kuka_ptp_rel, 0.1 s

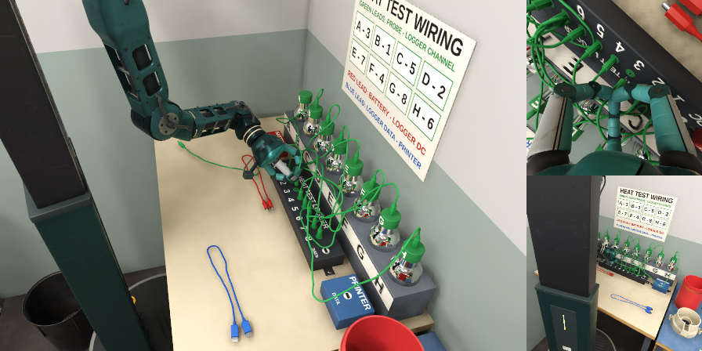R joints -17 1 73 -71 -92 -30, 443 -96 87, 52 -50 -69, 38 86 -34, 0, tips 0 -10 138, 5 3 135, -9 5 138. Torso joints 815. Base. Camera -55 -745 797, 39 65 -65, 86 -51 1

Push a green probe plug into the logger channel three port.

PTP_REL {A1 -0.03, A2 0.39, A3 -1.41, A4 0.03, A5 0.31, A6 0.97}
GRIP(7.3)
SET_thumb({thumb_x 0.0, thumb_y 1.0, thumb_z -1.7})
SET_index({index_x -1.0, index_y -1.0, index_z -1.7})
SET_middle({middle_x 1.1, middle_y -1.0, middle_z -1.7})
